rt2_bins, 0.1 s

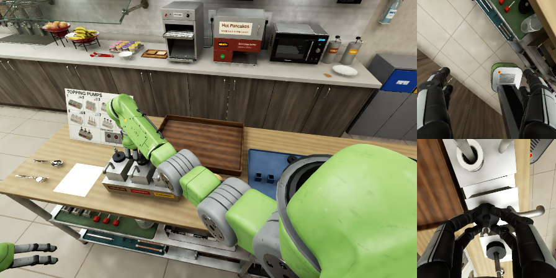R 675 -98 189, 1 0 -100, -57 82 0, 14, tips 19 -15 147, 18 15 146, -18 15 147, -18 -15 147. L 469 319 189, 0 0 -100, 0 -100 0, 126, tips 18 74 147, 18 -74 147, -18 -74 147, -18 74 147. Base. Head -35 45. Camera 99 -45 797, 58 -41 -71, -57 -82 0

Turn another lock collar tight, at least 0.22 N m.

0 128 128 128 128 128 88 221 128 128 128 128 128 128 128 128 128 128 128 128 128 128 128 128 128 128 0 128 128 128 128 128 128 128 128 128 128 128 128 128 128 128 128 128
